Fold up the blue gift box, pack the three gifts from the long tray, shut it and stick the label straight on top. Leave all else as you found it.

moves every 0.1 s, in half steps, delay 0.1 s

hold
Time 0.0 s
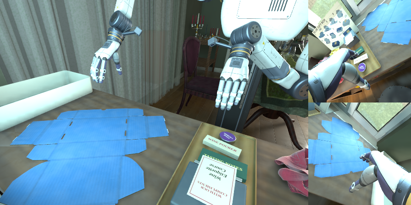C528 R456554407500600500450500414096t515488623i521606624m504606625r487607622l472604602e480447484 L560561373500600500550500586096t515512623i521394624m504394625r487393622l472396602e644556396

Le499500485
Le499502463
Le498502446
hold
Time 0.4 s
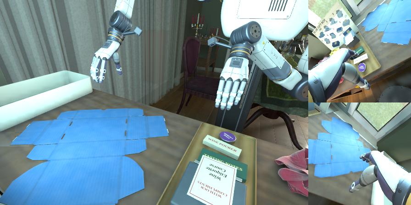C528 R456554407500600500450500414096t515488623i521606624m504606625r487607622l472604602e480447484 L560561373500600500550500586096t515512623i521394624m504394625r487393622l472396602e644556393

Le499500480
hold
hold
hold
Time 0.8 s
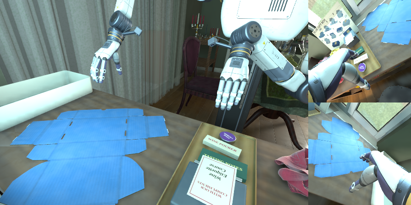C528 R456554407500600500450500414096t515488623i521606624m504606625r487607622l472604602e480447484 L560561373500600500550500586096t515512623i521394624m504394625r487393622l472396602e643556387

hold
B500500495
B500500486
B500500474
B500500461
B500500450
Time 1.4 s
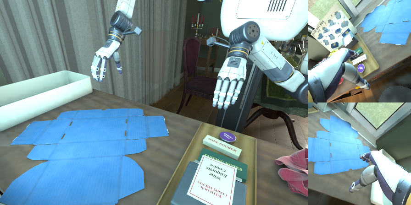C528 R454554415500600500445500416096t515488623i521606624m504606625r487607622l472604602e483447493 L557561375500600500555500584096t515512623i521394624m504394625r487393622l472396602e640556385

B500500440
B500500433
B500500426
B500500422
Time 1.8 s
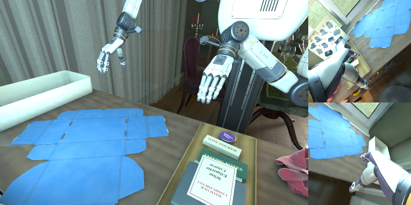C528 R453554438500600500433500426096t515488623i521606624m504606625r487607622l472604602e492447510 L549561384500600500567500574096t515512623i521394624m504394625r487393622l472396602e633556382

B500501420
B500501418
B500500420
B500500423
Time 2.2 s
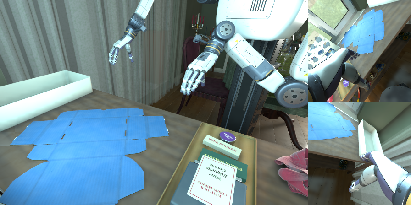C528 R459554474500600500418500443096t515488623i521606624m504606625r487607622l472604602e513447534 L539561399500600500582500557096t515512623i521394624m504394625r487393622l472396602e621556377

B500500429
B500500437
B500500445
B500500456
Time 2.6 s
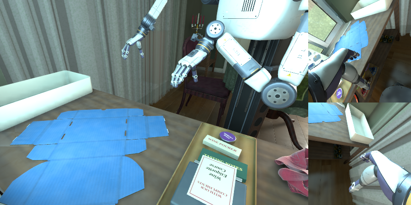C528 R470554504500600500408500461096t515488623i521606624m504606625r487607622l472604602e536447552 L534561414500600500592500539096t515512623i521394624m504394625r487393622l472396602e609556376

B500500467
B500500479
hold
hold
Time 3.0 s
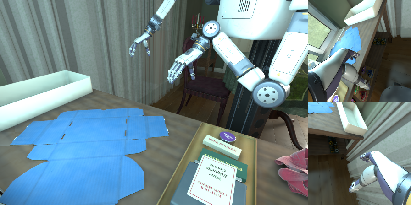C528 R479554519500600500404500471096t515488623i521606624m504606625r487607622l472604602e549447559 L532561422500600500596500529096t515512623i521394624m504394625r487393622l472396602e603556377

hold
Lt505497501i500497499m500499500 B500500499
Lt534476501i501487494m500492499r500497499
Lt557446489i503478488m500478495r499488496l498496497
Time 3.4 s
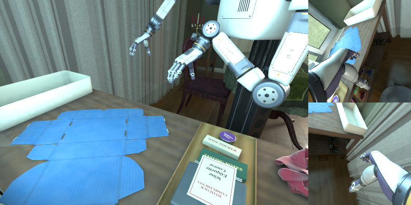C528 R479554518500600500404500471096t515488623i521606624m504606625r487607622l472604602e549447559 L532561422500600500596500529096t516511623i521394624m504394625r487393622l472396602e603556377

Lt553420469i505468477m500465486r497476488l494493495
Lt516411454i505474479m500468484r496472484l491487489
Lt486433461i503486487m500480486r497480487l490484486
Li501495495m500490491r498490492l493489489
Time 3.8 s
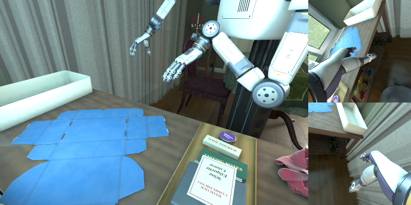C528 R479554519500600500404500471096t515488623i521606624m504606625r487607622l472604602e549447559 L532561422500600500596500529057t580434597i526363604m504360614r485370611l467391599e603556377

Lt487488493i500497496m501493492r499495494l496494493
Lt492495498i500497496m501495495r499496495l499497496
Rt505503501i500503499 Li500497496r499495494l499495494
Rt534524502i501513494m500508499r500503499 Lm500499499
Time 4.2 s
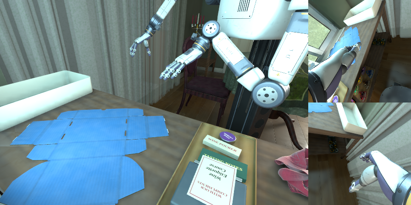C528 R479554519500600500404500471096t515488623i521606624m504606625r487607622l472604602e549447559 L532561422500600500596500529029t559398575i526360601m505348603r483359601l461382591e603556377

Rt557554489i503522488m500522494r499512496l498504497 Ll499496495
Rt553580469i505532477m500535486r497525488l494507495 Lt501500500
Rt516589453i505526479m500532484r496528484l491513489
Rt486567461m501522486r497520486l490516486
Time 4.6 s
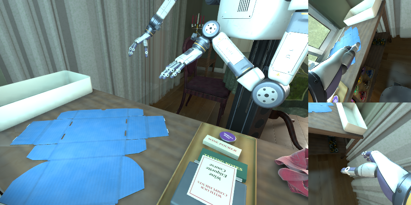C528 R479554519500600500404500471076t571536614i524627613m504628620r486619617l470606601e549447559 L532561422500600500596500529028t556396575i526360601m505347602r482355597l461379588e603556377

Rt478537478i501504495m501513489r498511491l493511489
Rt487512493i500503496m500507493r499507493l496506493 Lt498499500
Rt493504499r499506494l499503496
R497502486499498502500t496502499i500503496l499505494 L491502488499496502500
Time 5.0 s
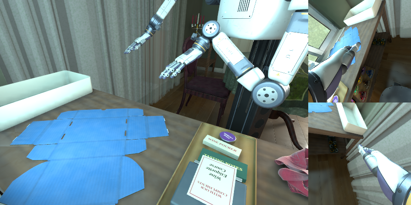C528 R479554519500600500404500471029t559602575i527640601m505652604r483641602l461618591e549447559 L532561422500600500596500529028t557397575i526360601m505347602r482355597l461379588e603556377

R491508461499496504500 L478506466497488501500t500500499
R485514431497492503500i500503496l499504495 L464512440495480502500t501500500
R481522408496488505500 L452516421494474504500t501500500
R479524394495486507500i501503496 L445518412493470506500
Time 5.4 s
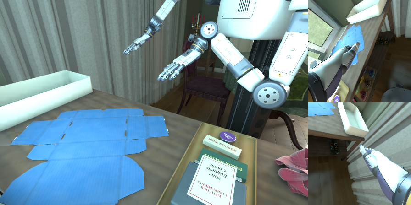C528 R477556509498600499405498467028t555604574i526641601m504653602r482645598l461621588e547458561 L527562414499600498593502538028t556396574i526360601m505347602r482355597l461379588e602556373

R479522394495486507500 L442518408493468506500t499500500e483498470
R480520397495486507500 L444516409493468508500t498499500e479496469
R479522394495486507500 L442518408491468507500t496499500
R479522390497486508500 L442518408492470505500t495498500
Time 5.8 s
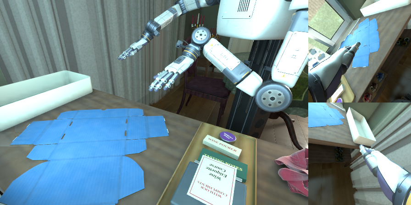C528 R473560491495600495409493460028t555604574i527641600m504653602r482645598l461621588e550486562 L517565398496600494583507555028t557396574i526360601m505347602r482355597l461379588e600556369

R477524387497486508500 L441520406493468506500t499500500
R477524387495486509500 L441518404493468508500t502501500
R477524389495486509500 L443518407491468507500t503501500
R478522392495486507500 L442516408491468507500e460490481
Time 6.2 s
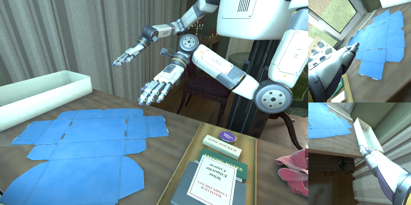C528 R469565468490599492414488451028t555604574i527641600m504653602r482645598l461621588e546514549 L506569378494599487569513571027t553395574i526360601m505347602r482355597l460379588e595555365

R479522390495486507500 L442518408493468506500
R478522392495486507500 L441518406493468506500
R478522392495486509500 L442518408493468506500l500501500
R478522392495486509500 L442518408491468507500
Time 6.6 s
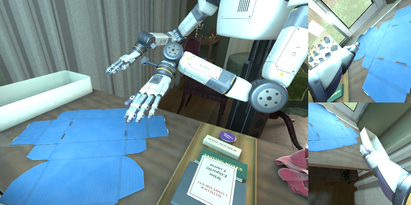C528 R464569446487598488419482443028t555604574i527641600m504653602r482645598l460621588e539528533 L494573359494598481551519584028t556396574i526360601m505347602r482355597l460379588e586553362

R480524391495486507500 L441518406491468507500
R478522392495486507500 L441518406493470508500l499496495
R477522394495486507500 L442518408493470508500e433466484
R477522394495486509500l500499500 L445516416493472506500
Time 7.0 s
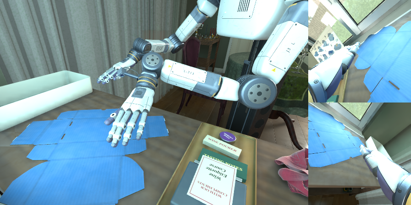C528 R460574423484597484427477436028t555604574i527641600m504653602r482645598l460621587e532536516 L482577340495597474530526592028t556396574i526360601m505347602r482355597l461381590e575548361

R478522392495486509500 L454512428494474504500
R480522399495488507500e470504419 L469510450496482505500
R484516415496490505500l499504495e473498433 L486504476497492503500
R489510443496494505500e483496453
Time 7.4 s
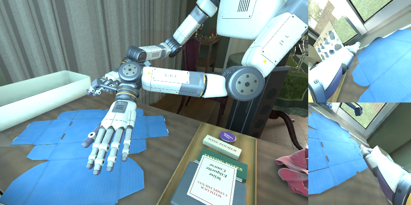C528 R455579400481596479435471430028t555604574i527641600m504653602r482645598l461618591e525538495 L473580324496595470512530595028t556396574i526360601m505347602r482355597l461379588e562541359

R495504473e494498476
Re500500494
R499500502500500500500
hold
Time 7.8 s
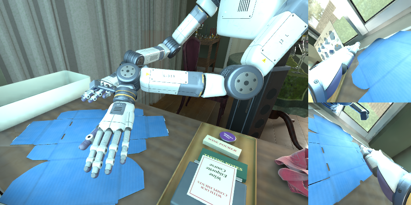C528 R454579394479595477437469429028t555604574i527641600m504653602r482645598l460621588e524538492 L473579324496595469512531594028t556396574i526360601m505347602r482355597l461379588e562540359

R500500500 L500502500
R500508500e502510501 L500510500e500508500
R500524500e502526501 L500524500e500524500
R500542500e502540501 L500542500e500538500
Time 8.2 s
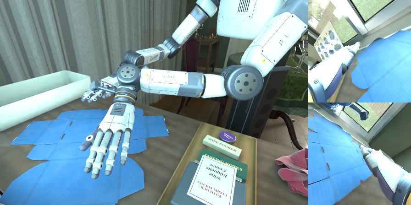C528 R454580394479595477437469429028t555604574i527641600m504653602r482645598l460621588e524538492 L473581324496595469512531594028t556396574i526360601m505347602r482355597l461379588e562541359

R500554500e503546499 L500554500e499544502
R500552500e503546499 L500552500e499544502
R500548500e500544500 L500548500e499544502
R500540500e499544502 L500540500e498544499
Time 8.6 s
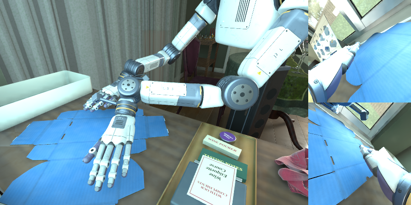C528 R454591394480595477437469429028t555604574i527641600m504653602r482645598l460621588e525547491 L473591324496595469512531594028t556396574i526360601m505347602r482355597l461379588e562549359

R500528500e497540503 L500528500e499540497
hold
hold
hold
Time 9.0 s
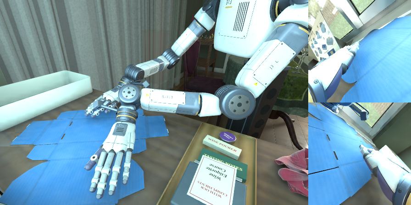C528 R454595394480595477437469429028t555604574i527641600m504653602r482645598l460621588e524554492 L473596324496595469512531594028t556396574i526360601m505347602r482355597l461379588e562557359

hold
R500502500l500499500
hold
R500512500500498500500 L500514500500498500500
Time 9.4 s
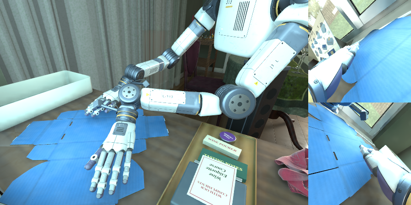C528 R454595394480595477437469429028t555604574i527641600m504653602r482645598l461620589e524554492 L473596324496595469512531594028t556396574i526360601m505347602r482355597l461379588e562556359

R502524501l499504495 L503530499500496500500
R502534501500496500500 L503542499500496500500
R501538498500496500500 L501544498500496500500
R501536498500496500500 L501544498500496500500
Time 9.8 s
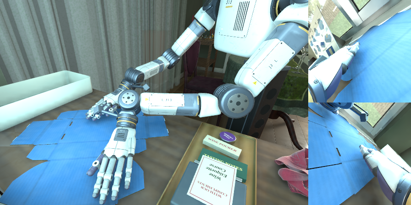C528 R455600394480595477438469428028t555604574i527641600m504653602r482645598l460620588e524554491 L473602324497595469510531595028t556396574i526360601m505347602r482355597l461379588e561556360

R503534499500496500500 L503542499500496500500i500498497
R509522505500500500500i500502498 L503536499501502498500i501499498m500501502
R517516511501504498500i500501498r500498502 L498530499505510498500m499501502
R529514515503508499500i500501499m501498502 L494524500508516496500i501500500
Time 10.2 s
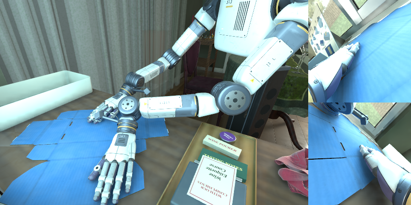C528 R456604394479595475439468427030t555604574i526644597m504655600r482646597l460621588e525554491 L473606324496594466509535593032t556396574i525355595m504343598r482353594l460378586e559555361

R534512519503510499500i500500499r500498502 L490520503510520497500i503502501m501504505r501502503l500499498
R537512522503512497500i501500499m501497503r500499500 L486520503510524497500m502505506r502502503
R539510523503512497500i501500499m501497504 L485520507510526497500i504503502m502505507r502503504
R541510521503514497500i501500499 L484520509510528497500i504503503m502506507r502505506l501500498
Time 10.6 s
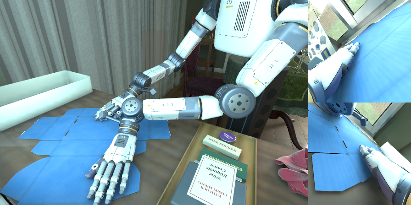C528 R463605399477594477434467432031t555604574i527644596m504655600r482646596l460621588e536561495 L471606324492594466523535591033t556396574i525354594m503343597r481352594l460377585e563557359

R544510520503514497500i501500499 L481520510510530497500i504503502m502507509r502505506l501500498
R547510522503514497500i501499499m501496505 L481520512510532495500i505503502m503508509r503505507l501500498
R550510520503514497500i501500498r500498502 L477520515510532495500i505502501r503506507l500499497
R551510519501516496500i501500498 L476520519510534495500i505502500m503508509r503505506l500499496
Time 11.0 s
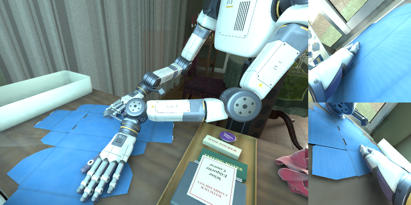C528 R471605402475594479429467438031t555604574i527644596m504655600r482645596l460621588e544565496 L467606326486593467537536586032t556396574i526354594m504344599r482353595l461377586e565558357

R551510517503516497500i501501496m501495505 L473522520510536495500i504501499m502508509r502504505l500498495
R550510514503516497500i501502496 L475520523511536493500i504500498r502505506l499498495
R551510512504516495500i500503494m501495506l500501498 L474520525509536493500i501503501m503510510r502505506l500500501
R551510512502516494500i499499501m501494506l500502497e559512496 L471520526509536493500i500502502m503511511l499499501
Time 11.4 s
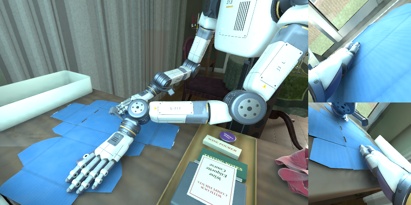C528 R481605406473594481422467446031t555604574i528645593m504655600r482645596l460621587e558569496 L462606330480594471555535576032t556396574i530354592m503343598r482353595l460375581e568559354

R552510510503516497500m501494507r501499502l500502498e551508501 L470520530508538495500i499502503l500501502
R550510508503516497500e538504506 L469520531509538493500i499502503m504510511r503506506l500502502
R548510503501516496500i500498503m501493508l499502497e530502505 L471520532507538492500i498502503m504512513r503506507
R547508500502514494500r501498503l499502497e522500504 L471520534507538492500i498503504r503507508l500501501
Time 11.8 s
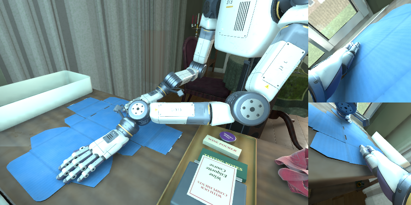C528 R491605408471594484417467455031t555604574i527644595m504655600r482646596l460623586e569571496 L456606335474594477571535561031t556396574i530355593m503344598r481353595l460377584e568558352

R546508498502514494500m501492508e516500504 L469522538507536492500i497503504m504511512r504508509
R542510496502514494500i500500501l500502498e510500502 L470522540507536492500m505511512
R540512495501514496500i500499502m502492508e506502500 L472524541506536489500i497502504m505512512r504508508
R539512493504512495500e503502497 L475524538506536489500m505512513
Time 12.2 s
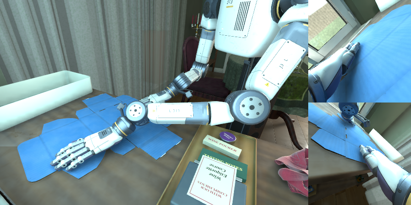C528 R499605408470594487413467464030t555604574i527645596m503654600r482646597l460623586e573571497 L449606342469593483583536544031t556396574i528356595m503345600r481354597l460377585e566557350

R540510489504512495500m503492509r501498502l500501498e510502489 L477524539506534489500i497503504m505513513r504508508
R539510487502512494500i500499501e520502480 L483524536504532489500m506513513
R538512484502510494500l499500500 L487526536504532489500r505508507
R536512483502508494500r501498502l500499501 L492526533504532489500r505507507
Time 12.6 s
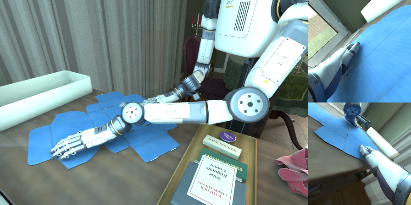C528 R507605406468594490410466472030t555604574i527644596m503654601r482645597l460624584e576572495 L445605349466593489590536526030t556396574i527356596m503346602r482356598l460377585e563554348

R536510483502508494500i500499502m504491509 L494526534504530489500r505508507
R532510482502508494500 L497526533503528486500i498503503m507512512r505506507
R528512482502506494500i500499501 L497526531503524486500
R524512486503506492500i500496503m504491509 L498528529502522488500i499503503
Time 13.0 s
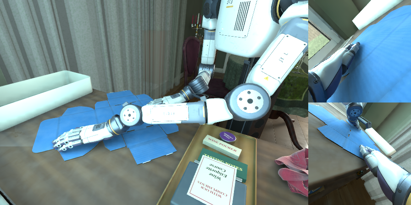C528 R513604403467594492408466478030t555604574i527644597m503654601r482645597l460623585e582572491 L443605354464593496593536510029t556396574i526357597m504346602r483356598l460377585e561551344

R522510487503504492500i500497503 L500526528500520487500i499502503
R514496490i500499501 L501512522500516487500
R506480496i500499501m505491509r501499502 L504492512i499503504m506512511
R501456498503492492500i501500500 L504464508500514487500i499502502r503505505e486460452
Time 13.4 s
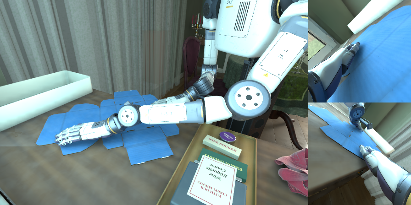C528 R517603401468594493408467481028t555604574i526642598m504651604r483644599l460623585e585572487 L442604358464593499593536501028t556396574i526358598m505348604r484357600l460377585e560549342

R498438499503484492500i500501499m503494506r500501499 L502436505498522487500i500500499m504510509e481442436
R497430501503476491500m499503497r499501499 L500418500495528490500i501498497m502508507r498498498
R497432503503472491500m497508493r499501498e458500515 L502412501496532492500i501497497m496493494r497495494
R497440501503472491500m497508492e442500519 L502424501498532493500m495489489r497494494
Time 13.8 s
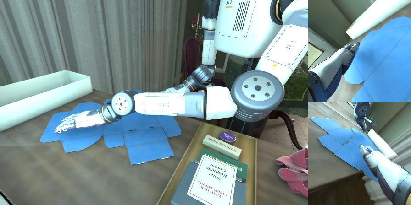C528 R517592401474596492409473469026t555604574i527643597m507647609r483645598l460623585e583572488 L442592359470595502595530487022t556396574i526358598m510359614r485360603l460377585e557540332

R497450501503476492500e430498521 L500438500498526495500m495489489r498496496
R500470500502484494500m499503496e448498515 L500464500499516496500
Rm499503496e474498507 L500484500501506498500
Rm499503496
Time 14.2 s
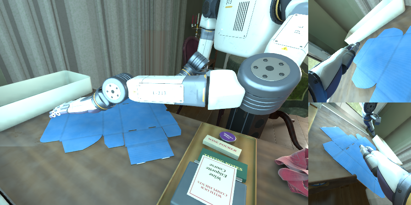C528 R517583401480597490414477455028t555604574i527643597m505652604r482645597l460623585e571572491 L442581359474596505592527472029t556396574i526356597m505347603r483355598l460377585e555530324

hold
hold
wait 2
R497502501
hold
